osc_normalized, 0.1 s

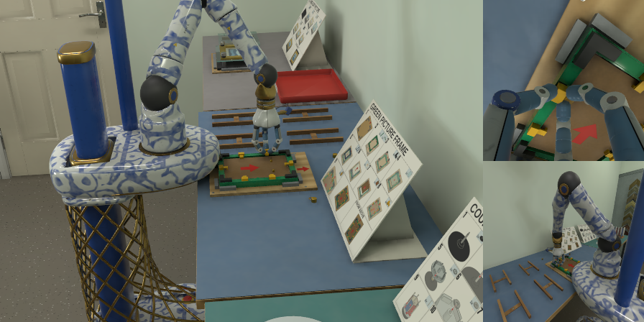R 385 66 49, -1 -3 -100, 0 -100 3, 12, tips 0 -17 146, 11 6 145, -11 6 145. Base. Camera 217 -1694 901, 4 89 -45, 100 -7 -4

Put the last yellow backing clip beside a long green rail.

[0.002, 0.001, -0.009, 0.000, 0.000, 0.000, 1.00, 0.000, 0.000, 0.000, 0.000, 0.000, 0.000, 0.000, 0.000, 0.000, 0.000, 0.000, 0.000]
